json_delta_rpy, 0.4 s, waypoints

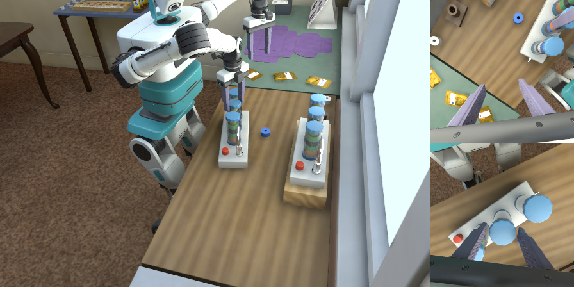R 311 31 170, -1 1 -100, 38 92 0, 69. L 320 286 273, 0 0 -100, -57 -82 0, 74. Base. Camera 795 -985 946, -38 65 -66, 89 45 -7

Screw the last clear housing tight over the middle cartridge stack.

{"right": {"position": {"x": -0.1, "y": 0.4, "z": 0.9}, "rotation": {"roll": -0.4, "pitch": -0.3, "yaw": 48.2}}, "left": {"position": {"x": 0.3, "y": -0.1, "z": -0.1}}, "base": {"forward": -0.2, "left": 0.0, "turn_left": 0.0}}
